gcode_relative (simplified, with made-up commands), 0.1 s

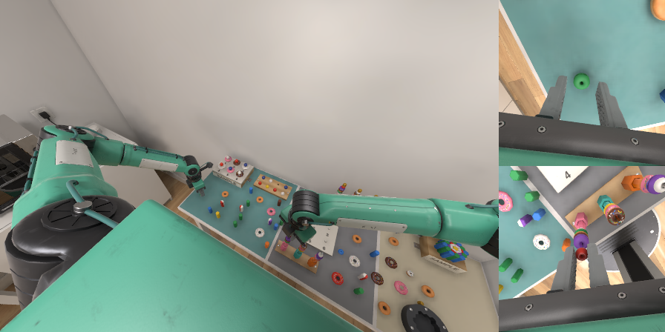R 383 16 181, 0 0 -100, -46 -89 -1, 15. L 426 511 33, 1 0 -100, -47 -88 0, 37. Base. Camera 124 41 790, 58 33 -75, 49 -87 0

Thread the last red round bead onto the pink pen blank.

T1 G91 G1 X-0.1 Y-0.1 Z-2.2 A0.0 B0.0 C0.0 S8.1
